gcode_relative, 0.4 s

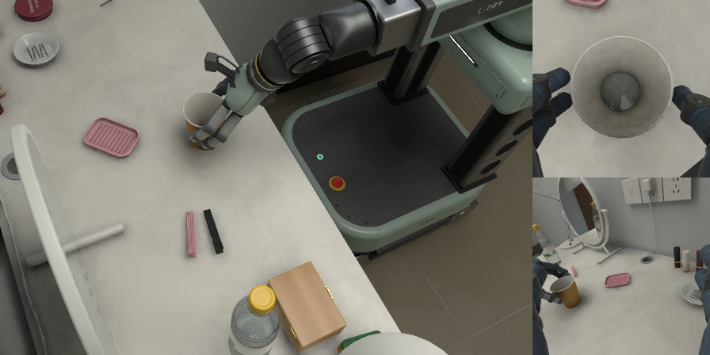R 604 -261 995, 69 72 -8, 70 -69 -19, 126, tips 0 -75 146, 12 74 147, -12 74 147. L 613 79 821, 42 -34 -85, -63 -77 -1, 86, tips 0 52 146, 12 -51 147, -12 -51 147. Camera 844 599 1566, -30 -42 -85, -89 45 9

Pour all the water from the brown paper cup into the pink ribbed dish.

T2 G91 G1 X3.0 Y-2.2 Z-10.2 A0.0 B0.0 C0.0 S93.7
T2 M100 (thumb) 0.0 3.7 -1.1
T2 M100 (index) 0.0 -4.1 -1.1
T2 M100 (middle) 0.0 -4.1 -1.1
